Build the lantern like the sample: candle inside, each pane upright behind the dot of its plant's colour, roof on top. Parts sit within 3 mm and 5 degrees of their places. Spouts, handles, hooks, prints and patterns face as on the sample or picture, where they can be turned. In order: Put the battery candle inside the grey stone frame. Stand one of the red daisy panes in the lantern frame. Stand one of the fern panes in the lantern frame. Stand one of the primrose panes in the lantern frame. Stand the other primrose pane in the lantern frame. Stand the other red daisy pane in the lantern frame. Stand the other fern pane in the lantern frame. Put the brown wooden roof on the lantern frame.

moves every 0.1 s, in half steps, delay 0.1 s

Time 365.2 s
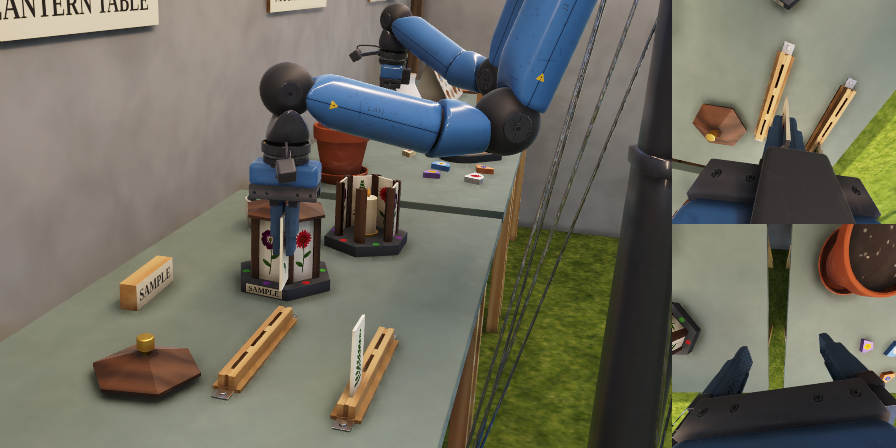C518 R534581718495600505506495600094e588547658 L487594519500600499600500492007e566548529

L553488591502474499500
L554488591501474498500
L554488591501476498500
L552488592502476501500
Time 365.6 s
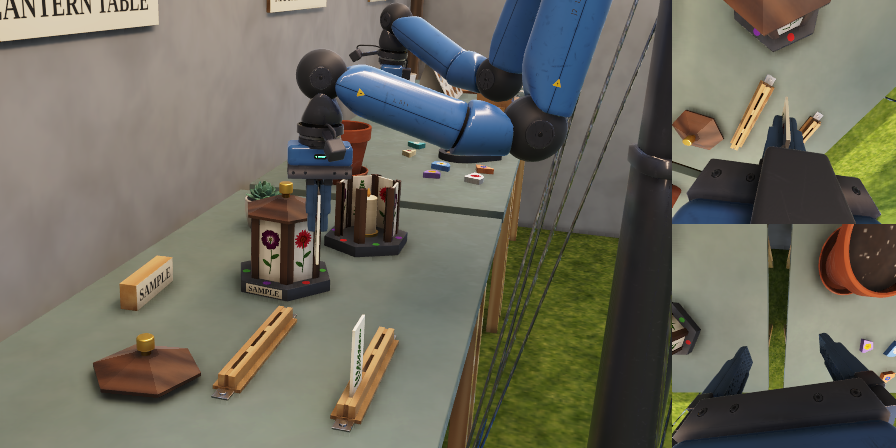C518 R534581718495600505506495600094e587547658 L500591541500600499599500513007e577550533

L552488592502474501500
L549488594501474498500
L543488596501474498500
L536486598502474499500
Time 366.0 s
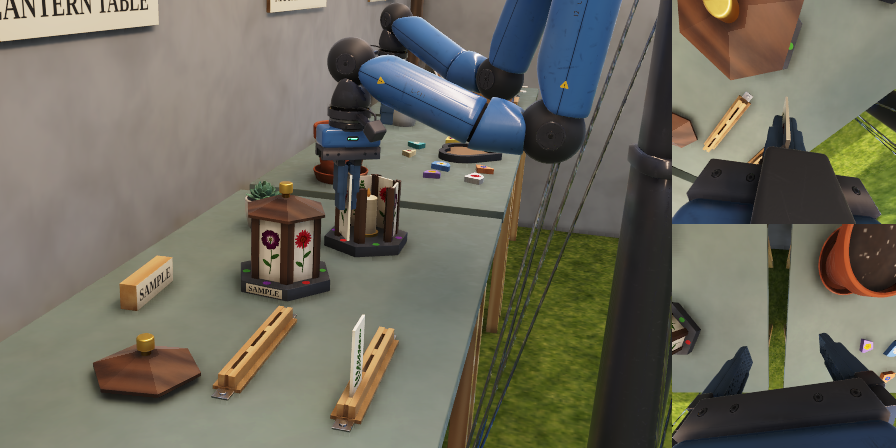C518 R534581718495600505506495600094e588547658 L509589560500600499595500530007e582551534

L528484602502474501500
L519482606500476500500
L511482605501476498500
L502482605502474499500
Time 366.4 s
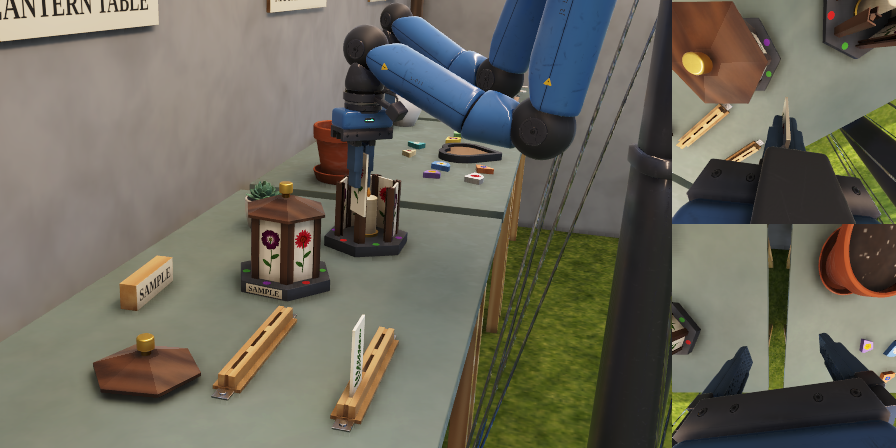C518 R534581718495600505506495600094e588547658 L514585582500600499588500548007e577550540

L497484608502474501500
L496484607502474501500
L494486607502476501500
L492490604500480500500
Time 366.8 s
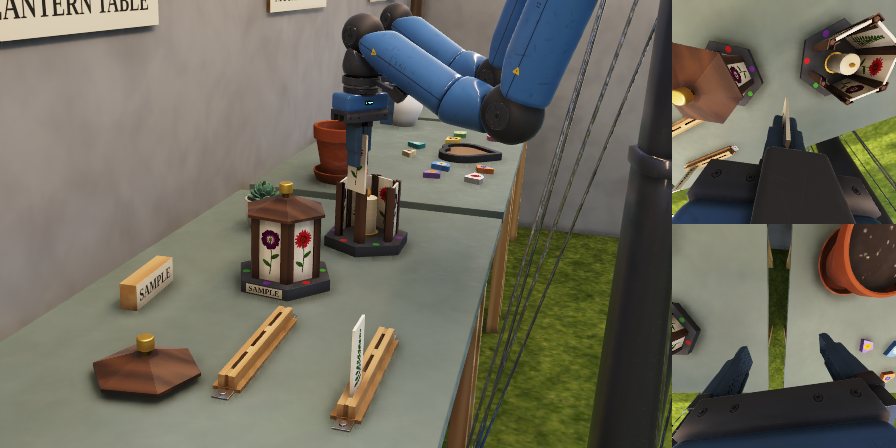C518 R534581718495600505506495600094e588547658 L512581608500600500576500565007e568546552

L493494600500486500500
L497502582502492501500
L497508560
L499512533
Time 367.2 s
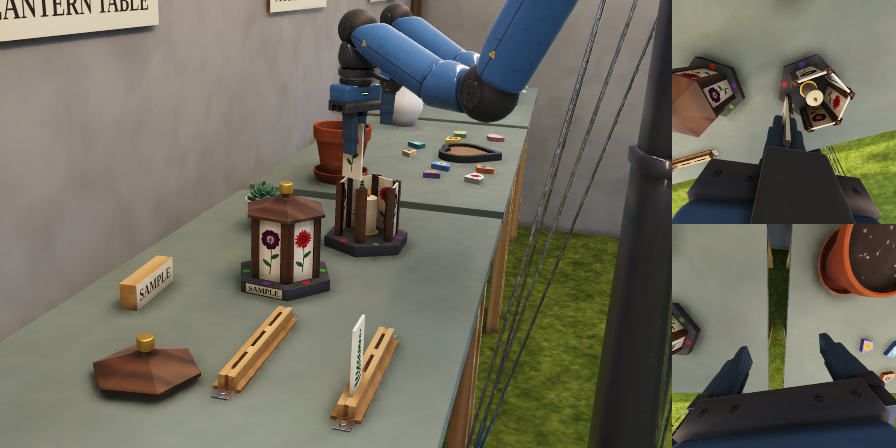C518 R534581718495600505506495600094e588547658 L511582623500600500572500569007e562540564

L499514510
L500508500
hold
hold
